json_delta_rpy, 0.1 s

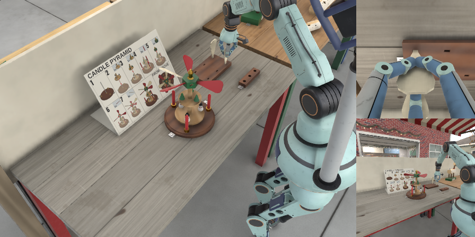R 405 -437 87, 1 0 -100, 76 65 1, 1, tips 0 -8 146, 6 3 147, -10 6 147. Base. Camera 165 963 1149, 23 -63 -74, -94 -33 -1

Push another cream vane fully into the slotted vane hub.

{"arm": {"position": {"x": 0.0, "y": 0.0, "z": 1.9}, "grip": 0.16, "thumb": {"thumb_x": 0.0, "thumb_y": 2.8, "thumb_z": -2.2}, "index": {"index_x": -3.3, "index_y": -2.2, "index_z": -4.5}, "middle": {"middle_x": 2.4, "middle_y": -1.6, "middle_z": -3.8}}}
